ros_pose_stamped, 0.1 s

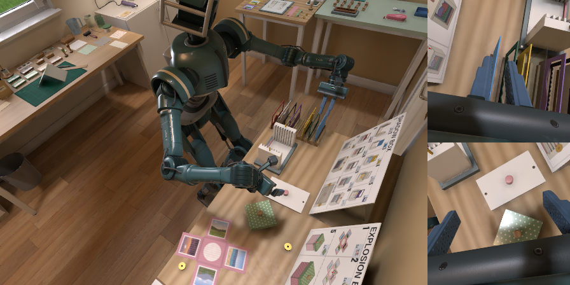R 530 -302 193, 14 56 -82, 97 -24 -1, 110. L 567 133 170, 2 -62 -78, -100 0 -3, 18. Base. Camera 729 -748 1011, -44 46 -77, 81 58 -12
right_pose: {position: {x: 0.5296, y: -0.3023, z: 0.1933}, orientation: {x: -0.753, y: -0.586, z: -0.235, w: 0.187}}
right_gripper: {position: 0.1100}
left_pose: {position: {x: 0.5671, y: 0.1334, z: 0.1701}, orientation: {x: 0.666, y: -0.669, z: 0.243, w: 0.223}}
left_gripper: {position: 0.0181}
base: {forward: 0.0000, left: 0.0000, turn_left: 0.000}

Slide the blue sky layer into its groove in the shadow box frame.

right_pose: {position: {x: 0.5296, y: -0.3021, z: 0.1934}, orientation: {x: -0.753, y: -0.586, z: -0.235, w: 0.186}}
left_pose: {position: {x: 0.5677, y: 0.1345, z: 0.1652}, orientation: {x: 0.666, y: -0.669, z: 0.243, w: 0.221}}
base: {forward: 0.0000, left: -0.0001, turn_left: 0.000}
